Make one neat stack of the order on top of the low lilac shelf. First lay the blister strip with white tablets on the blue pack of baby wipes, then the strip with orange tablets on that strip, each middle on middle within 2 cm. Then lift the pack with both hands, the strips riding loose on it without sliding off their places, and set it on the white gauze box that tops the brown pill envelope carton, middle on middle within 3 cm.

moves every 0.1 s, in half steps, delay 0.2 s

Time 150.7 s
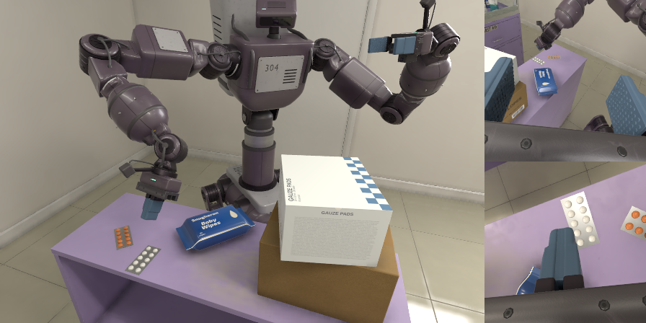C526 R449611391469582452416500555000e404525453 L595515450402507480480504598094e654575517

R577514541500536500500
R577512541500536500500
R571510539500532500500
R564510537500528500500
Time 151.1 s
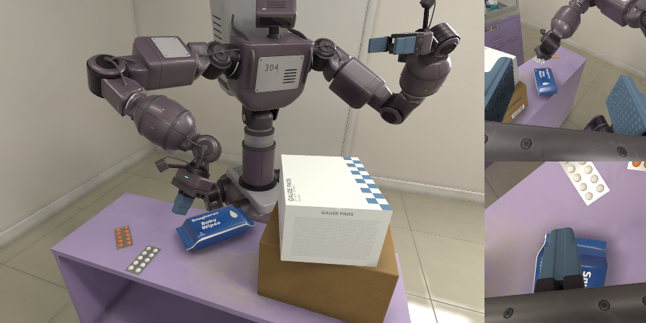C526 R466613400457582462434500575000e413539444 L596515450402507480480504598094e654575517

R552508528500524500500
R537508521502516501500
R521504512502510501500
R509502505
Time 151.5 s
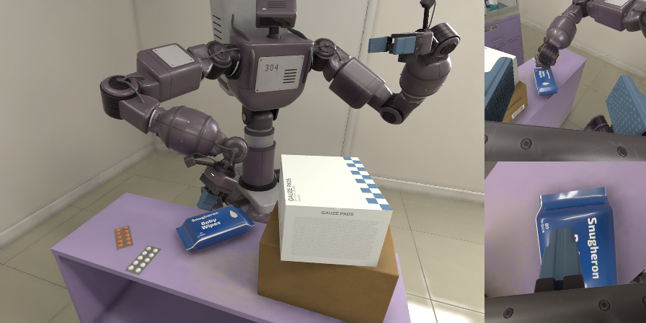C526 R478615407451582471450500586000e421549439 L596515451402507480480504598094e654575517

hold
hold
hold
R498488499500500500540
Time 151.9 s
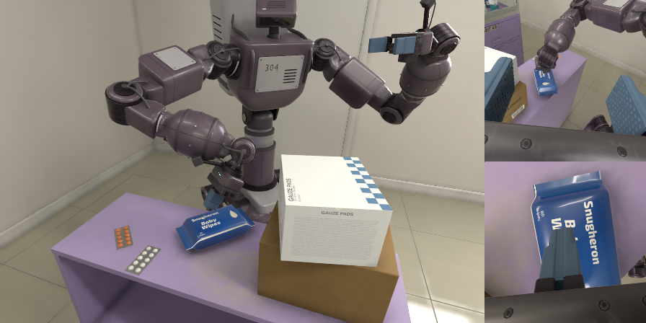C526 R480615408450582473452500588000e423550438 L596515451402507480480504598094e654575517

R498472499500500500540
R494460494500496500540
R481460487500490500540
R456482474500480500540
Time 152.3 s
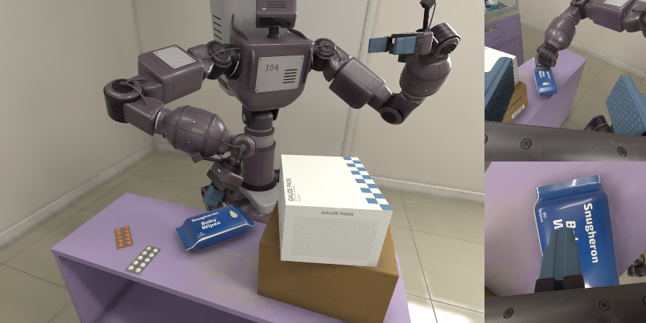C526 R480610408450582472451500587012e421546438 L596515451402507480480504598094e654575517

R437510462500472500534
R425524453500466500500
R424526451500464500500
R423528453500464500500
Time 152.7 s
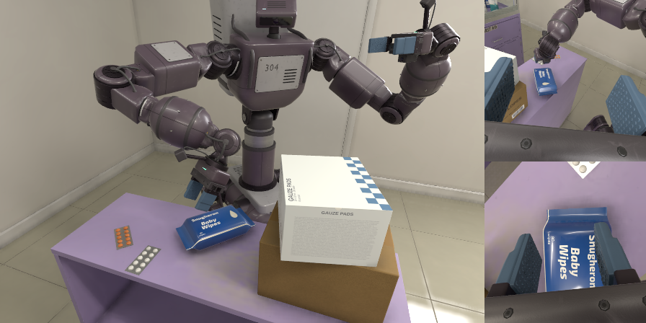C526 R468610400456582463436500576060e412537444 L596515451402507480480504598094e654575517

R423528453500464500500
R424528451500464500500
R425528453500464500500
R432526458498468499500
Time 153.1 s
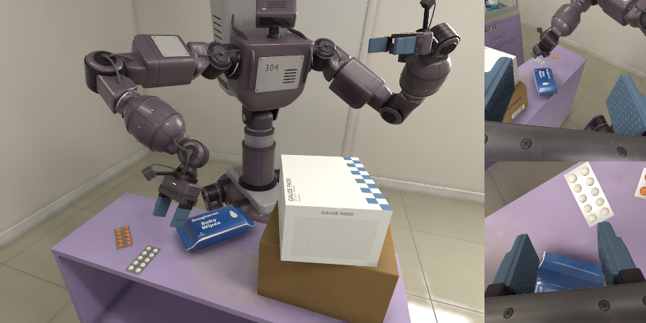C526 R451616389468582453417500556060e405530451 L596515451402507480480504598094e654575517

R443522463498472499500
R457516472500478500500
R470512481500486500500
R484506492500494500500
